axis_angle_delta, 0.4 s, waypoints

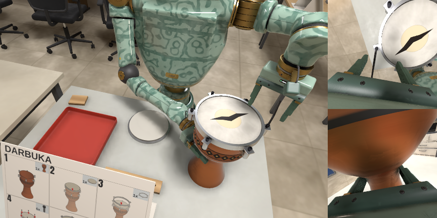R 482 224 129, 63 77 -11, 77 -64 -1, 82. L 446 318 345, 0 -1 -100, -42 -91 0, 79. Base. Camera 894 113 732, -68 -13 -72, -24 97 5

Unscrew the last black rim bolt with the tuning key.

right position: 0.0 0.0 0.0; rotation: -0.38 -0.44 0.81 0.2; gripper: 7.2
left position: 2.7 1.3 -0.4; rotation: -0.42 -0.91 0.01 7.4
base: 0.0 0.0 0.0
